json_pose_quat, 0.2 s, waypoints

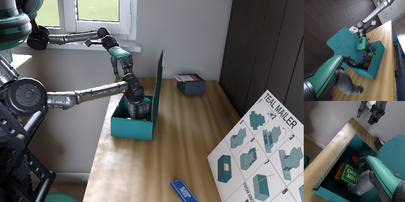R 485 17 874, 5 -1 -100, 15 99 0, 50, tips 15 14 124, 24 78 125, 7 79 125, -10 42 57, -22 42 51. L 417 227 984, 23 -26 -94, -60 73 -34, 71, tips 15 -4 125, 24 -89 125, 6 -89 125, -10 -40 66, -21 -40 59. Base. Camera 505 -940 1419, 4 90 -43, 100 -2 5
{"right": {"position": [0.485, 0.017, 0.874], "rotation": [0.026, 0.076, 0.997, -0.003], "gripper": 0.050, "thumb": [0.015, 0.014, 0.124], "index": [0.024, 0.078, 0.125], "middle": [0.007, 0.079, 0.125], "ring": [-0.010, 0.042, 0.057], "little": [-0.022, 0.042, 0.051]}, "left": {"position": [0.417, 0.227, 0.984], "rotation": [0.066, -0.333, 0.927, -0.162], "gripper": 0.071, "thumb": [0.015, -0.004, 0.125], "index": [0.024, -0.089, 0.125], "middle": [0.006, -0.089, 0.125], "ring": [-0.010, -0.040, 0.066], "little": [-0.021, -0.040, 0.059]}, "base": [0.000, 0.000, 0.000]}

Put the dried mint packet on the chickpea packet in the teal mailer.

{"right": {"position": [0.485, 0.016, 0.874], "rotation": [0.027, 0.076, 0.997, -0.002], "gripper": 0.035, "thumb": [0.016, 0.020, 0.124], "index": [0.024, 0.074, 0.125], "middle": [0.006, 0.077, 0.125], "ring": [-0.010, 0.043, 0.056], "little": [-0.022, 0.042, 0.050]}, "left": {"index": [0.024, -0.090, 0.125], "middle": [0.006, -0.090, 0.125]}}
